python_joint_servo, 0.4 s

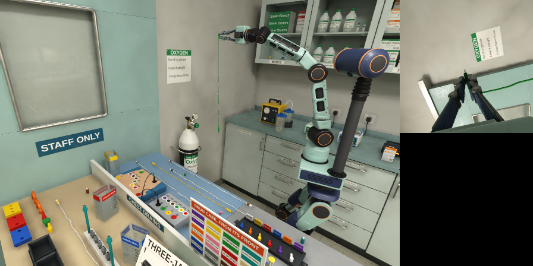R joints -26 9 -21 57 -42 33 -50, 686 -7 1704, 96 -27 0, 0 -1 -100, 10. Torso joints 400. Base. Camera 108 1372 1621, 43 -83 -36, -88 -47 3
arm.servo_j([-0.458, 0.160, -0.363, 0.988, -0.730, 0.576, -0.873])
arm.gripper.move(0.010)
torso.move(0.400)
base.move(0.000, 0.000, 0.000)

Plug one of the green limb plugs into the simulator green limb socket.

arm.servo_j([-0.458, 0.157, -0.363, 0.991, -0.731, 0.574, -0.872])
arm.gripper.move(0.000)
base.move(0.037, 0.011, 0.054)
